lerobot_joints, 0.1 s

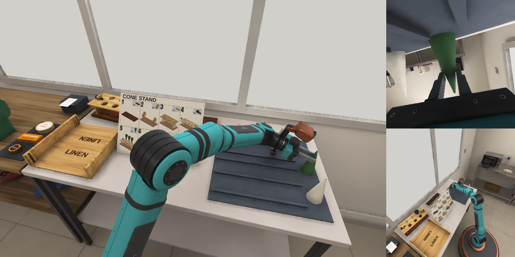R joints 34 24 91 -87 62 112, 685 -665 88, -17 -95 -24, 98 -18 0, 25. Camera -16 -319 700, 77 18 -61, 24 -97 1
{"j1.pos": 34.3, "j2.pos": 24.2, "j3.pos": 91.5, "j4.pos": -87.1, "j5.pos": 62.5, "j6.pos": 112.3, "grip.pos": 23}

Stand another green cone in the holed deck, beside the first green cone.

{"j1.pos": 34.1, "j2.pos": 22.1, "j3.pos": 90.7, "j4.pos": -81.7, "j5.pos": 61.8, "j6.pos": 106.8, "grip.pos": 19}
